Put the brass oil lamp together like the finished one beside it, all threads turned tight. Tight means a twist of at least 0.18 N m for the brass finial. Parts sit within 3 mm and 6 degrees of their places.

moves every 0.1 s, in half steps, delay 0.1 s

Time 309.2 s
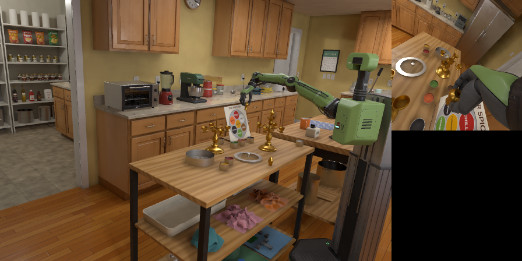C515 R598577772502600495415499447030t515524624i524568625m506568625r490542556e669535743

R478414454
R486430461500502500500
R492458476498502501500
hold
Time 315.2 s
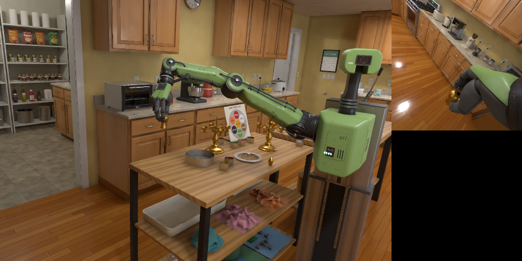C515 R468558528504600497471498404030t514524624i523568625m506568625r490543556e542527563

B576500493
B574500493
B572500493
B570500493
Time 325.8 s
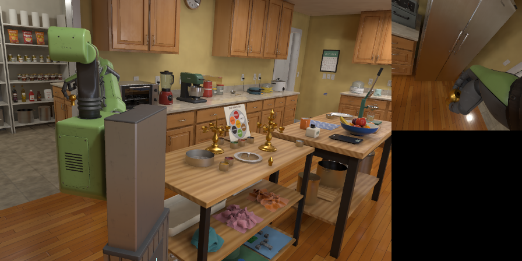C515 R342558625499600495401498484030t514523624i523568625m507568625r490543556e401527575

R498500501 B541499465
B544499461
B548498457
R501498502 B551498453
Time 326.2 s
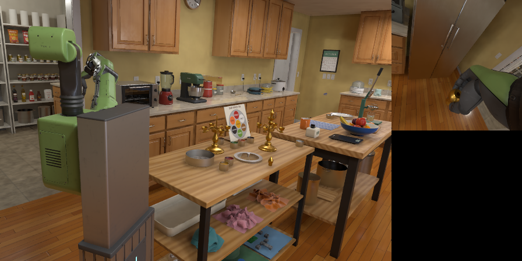C515 R343558639498600496400498494030t514523625i523568625m507568625r490543556e397527582

B554498450
B556498448
B559497444
B562497442
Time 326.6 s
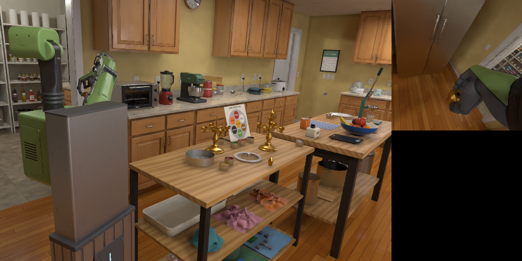C515 R349558656498600496400498508030t514523625i523568625m507568625r490543556e395527593

B565496441
B567496439
Rt502515497i499492498 B569496437
B571496436
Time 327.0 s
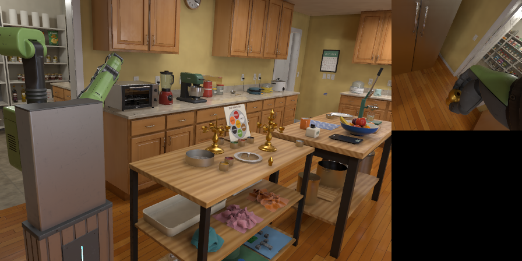C515 R359558676497600496403498525030t514523625i523568625m507568625r490543556e393527606

R500500500 B572495433
B574495431
R503500500 B576495431
B578495431
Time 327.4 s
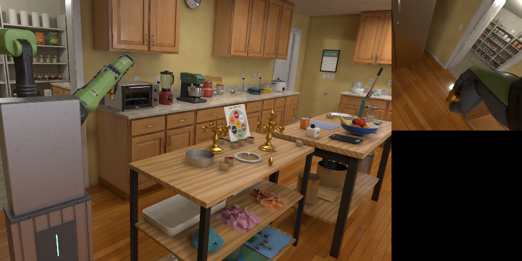C515 R375558695497600497410498543030t515523625i523568625m507568625r490543556e395527620

B578494428
B578494428
B579494428
B580494429
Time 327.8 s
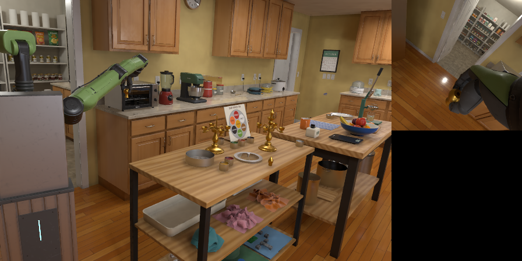C515 R395558713496600498421498561030t515523625i523568625m507568625r490543556e399527635

B580494428
B581494428
B580494429
B580494429
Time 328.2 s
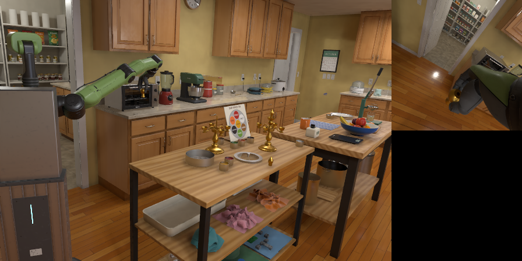C515 R419558727496600498436498577030t515523625i523568625m507568625r490543556e406527650

B578494431
B578495432
B577495433
B577495433
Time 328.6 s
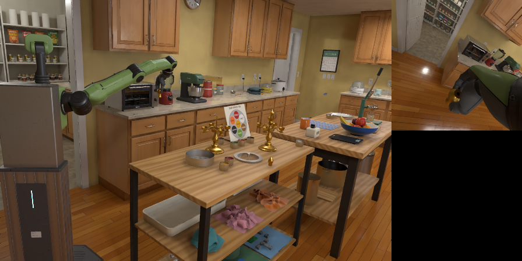C515 R446558735495600499453498588030t515523625i523568625m507568625r490543556e417527662

B575495434
B573496437
B571496438
B569496439
